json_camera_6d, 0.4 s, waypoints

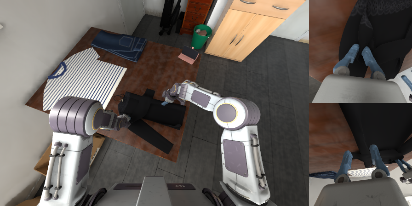R 68 -22 688, -33 27 90, -21 91 -35, 43. L -177 109 687, 11 4 99, 66 -75 -4, 6. Base. Head 0 69. Camera 1329, 0 -36 -93
{"right": {"position": [0.068, -0.022, 0.688], "rotation": [0.919, 0.306, 0.248, -0.211, 0.914, -0.346], "gripper": 0.043}, "left": {"position": [-0.177, 0.109, 0.687], "rotation": [-0.740, -0.665, 0.104, 0.664, -0.746, -0.043], "gripper": 0.006}, "base": [0.000, 0.000, 0.000], "head": [0.001, 1.200]}

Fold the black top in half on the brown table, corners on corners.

{"right": {"position": [0.069, -0.022, 0.688], "rotation": [0.919, 0.306, 0.249, -0.211, 0.914, -0.346], "gripper": 0.043}, "left": {"position": [-0.177, 0.109, 0.687], "rotation": [-0.740, -0.665, 0.104, 0.665, -0.746, -0.042], "gripper": 0.007}, "base": [0.041, -0.069, 0.202], "head": [0.002, 1.200]}
